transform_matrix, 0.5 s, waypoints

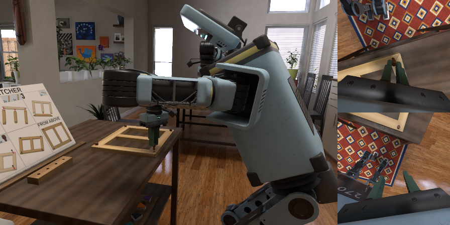R 299 -151 1052, 0 0 -100, 71 -70 0, 50. L 372 209 878, 1 0 -100, 27 96 1, 13. Base. Camera -117 993 1201, 46 -86 -21, -88 -48 3
right matrix: 0.704 0.710 0.004 0.299 0.710 -0.704 -0.001 -0.151 0.002 0.004 -1.000 1.052; gripper: 0.050
left matrix: -0.964 0.266 0.007 0.372 0.266 0.964 0.004 0.209 -0.006 0.006 -1.000 0.878; gripper: 0.013
base: 0.000 0.000 0.000

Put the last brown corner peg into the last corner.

left matrix: -0.964 0.266 0.007 0.374 0.266 0.964 0.004 0.206 -0.005 0.006 -1.000 0.866; gripper: 0.000
